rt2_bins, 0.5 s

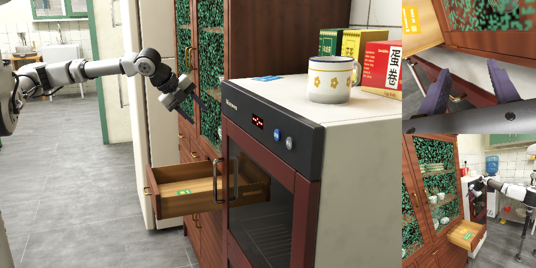R 762 -218 342, 46 -45 -77, 55 -54 64, 48. Camera -181 -777 641, 82 48 -32, 49 -87 -3

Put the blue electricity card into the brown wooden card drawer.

0 107 104 217 109 110 127 170
